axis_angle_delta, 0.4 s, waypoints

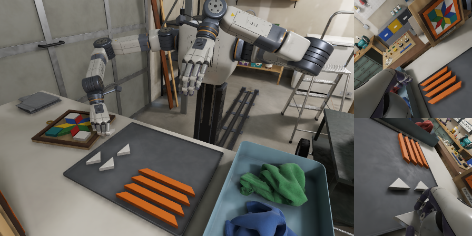R 553 -261 56, 1 0 -100, 62 78 0, 20, tips 17 23 107, 17 71 108, 7 44 67, -10 41 60, -21 40 54. L 525 113 359, 0 0 -100, -100 0 0, 96, tips 15 12 123, 21 -106 124, 4 -106 125, -13 -107 122, -28 -104 102. Base. Camera 1102 347 608, -77 -37 -52, -45 89 3

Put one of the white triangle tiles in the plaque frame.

right position: -0.9 -3.3 0.0; rotation: 0.01 0.00 -1.00 29.4; gripper: 0.5; thumb: 0.0 0.6 -0.1; index: 0.0 -0.6 -0.2; middle: 0.0 0.0 -0.3; ring: 0.0 0.1 -0.2; little: 0.0 0.1 -0.2
left position: 0.0 0.0 0.0
base: 0.0 0.0 0.0
